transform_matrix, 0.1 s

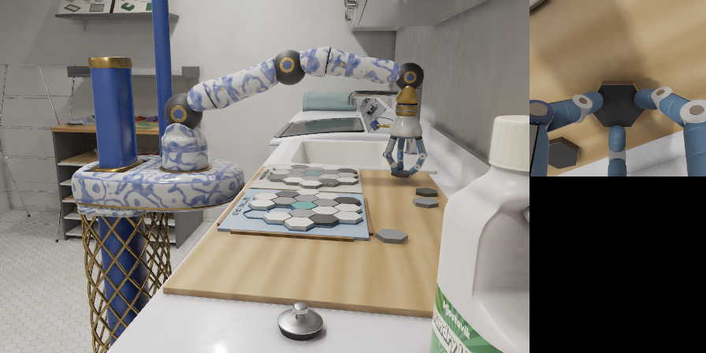R 699 5 52, 1 1 -100, 84 55 1, 37, tips 0 -25 145, 24 13 146, -24 13 146. Base. Camera 529 -1258 328, -17 96 -24, 98 18 0
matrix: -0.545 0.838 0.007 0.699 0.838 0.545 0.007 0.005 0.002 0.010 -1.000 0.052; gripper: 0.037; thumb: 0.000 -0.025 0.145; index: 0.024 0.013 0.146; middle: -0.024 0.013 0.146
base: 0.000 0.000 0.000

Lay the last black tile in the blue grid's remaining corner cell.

matrix: -0.543 0.840 0.005 0.674 0.840 0.543 0.007 -0.023 0.003 0.008 -1.000 0.063; gripper: 0.022; thumb: 0.000 -0.009 0.138; index: 0.002 0.001 0.135; middle: -0.003 0.002 0.135
